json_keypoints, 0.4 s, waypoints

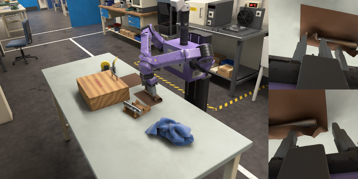R 455 107 925, 0 1 -100, 3 -100 -1, 84. L 493 239 949, -18 -1 -98, 4 -100 0, 30. Base. Camera 1118 1264 1644, -38 -79 -48, -88 47 -8
{"right": {"points": [454.1, 105.2, 1044.7, 453.2, 158.3, 925.3, 456.1, 54.8, 924.2]}, "left": {"points": [514.7, 239.8, 1067.4, 493.4, 213.6, 949.5, 491.6, 263.9, 949.4]}, "base": [0.0, 0.0, 0.000]}

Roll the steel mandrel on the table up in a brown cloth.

{"right": {"points": [454.3, 106.2, 1041.7, 452.9, 158.0, 921.7, 456.0, 54.5, 921.6]}, "left": {"points": [505.3, 238.3, 1076.3, 489.2, 212.9, 957.5, 487.4, 263.2, 957.6]}, "base": [0.1, 0.0, 0.000]}
